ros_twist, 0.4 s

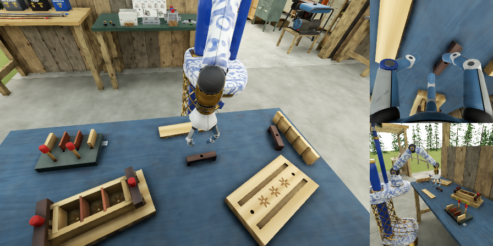R 508 -185 88, -3 -2 -100, 100 9 -3, 53, tips 0 -35 147, 30 17 146, -30 17 147. Base. Camera 881 -323 570, -68 14 -72, 17 99 4

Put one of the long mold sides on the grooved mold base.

twist: {linear: {x: -0.210, y: -0.023, z: -0.016}, angular: {x: 0.04, y: -0.08, z: 0.00}}
gripper: {position: 0.097}
thumb: {thumb_x: 0.000, thumb_y: -0.040, thumb_z: 0.000}
index: {index_x: 0.037, index_y: 0.021, index_z: 0.000}
middle: {middle_x: -0.037, middle_y: 0.020, middle_z: 0.000}
cmd_vel: {linear: {x: 0.000, y: 0.000}, angular: {z: 0.000}}
